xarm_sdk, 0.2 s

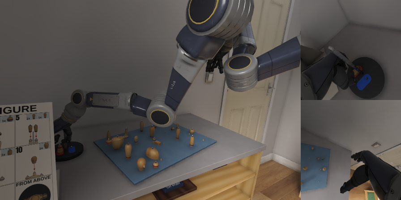R 506 -64 369, 0 0 -100, 100 0 0, 96, tips 15 -12 123, 21 106 124, 4 106 125, -13 107 122, -28 104 102. L 422 651 52, 14 1 -99, -2 -100 -1, 7, tips 18 -30 106, 18 -62 108, 6 -43 74, -10 -40 66, -21 -39 59. Base. Camera -250 414 394, 95 -20 -22, -19 -98 4
right.set_servo_cartesian([506.4, -63.8, 369.1, -179.9, 0.1, 90.0])
right.set_gripper_position(850)
right.move_thumb(14.9, -12.0, 123.1)
right.move_index(21.1, 105.6, 124.2)
right.move_middle(3.9, 106.3, 125.3)
right.move_ring(-12.6, 106.7, 121.6)
right.move_little(-28.2, 104.3, 102.2)
left.set_servo_cartesian([422.5, 651.2, 52.0, -179.6, -7.9, -1.0])
left.set_gripper_position(65)
left.move_thumb(17.7, -30.5, 106.0)
left.move_index(18.1, -62.4, 107.8)
left.move_middle(6.4, -43.2, 73.6)
left.move_ring(-9.7, -40.1, 65.5)
left.move_little(-20.9, -38.6, 59.2)
base.move(0.0, 0.0, 0.0)

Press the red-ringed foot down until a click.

right.set_servo_cartesian([506.6, -63.7, 369.0, -179.9, 0.1, 90.0])
left.set_servo_cartesian([428.4, 652.8, 60.7, -179.6, -7.9, -9.5])
left.set_gripper_position(45)
left.move_thumb(17.7, -31.5, 106.0)
left.move_index(18.1, -61.4, 107.8)
left.move_middle(6.3, -43.2, 74.6)
left.move_ring(-9.7, -40.1, 66.5)
left.move_little(-21.0, -38.8, 58.6)
base.move(-0.2, 0.0, 0.0)
